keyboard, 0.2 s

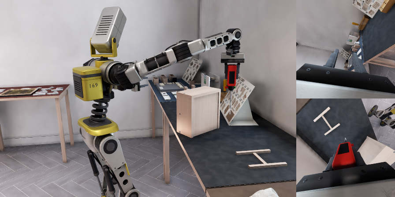R 420 245 1330, 1 100 1, -97 1 24, 42. L -27 368 1907, 79 0 61, 0 100 -1, 44. Base. Camera 1432, -1 25 97, 100 3 0

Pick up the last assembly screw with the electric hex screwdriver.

R> w1 x10 B -5 0 -0.9
